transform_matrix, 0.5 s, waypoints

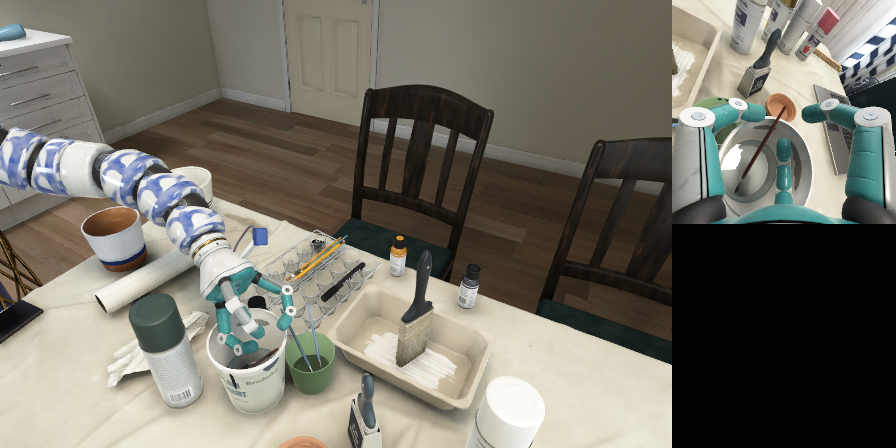R 624 -496 919, 40 -82 -41, -89 -46 6, 44, tips 0 -30 134, 26 15 133, -26 15 133. Camera 633 -891 1394, 19 79 -59, 97 -24 -1
matrix: 0.240 -0.885 0.398 0.624 -0.338 -0.461 -0.821 -0.496 0.910 0.062 -0.410 0.919; gripper: 0.044; thumb: 0.000 -0.030 0.134; index: 0.026 0.015 0.133; middle: -0.026 0.015 0.133

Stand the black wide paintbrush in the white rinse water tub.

matrix: 0.247 -0.877 0.412 0.618 -0.334 -0.476 -0.813 -0.481 0.909 0.063 -0.411 0.937; gripper: 0.046; thumb: 0.000 -0.031 0.132; index: 0.027 0.015 0.133; middle: -0.027 0.015 0.133
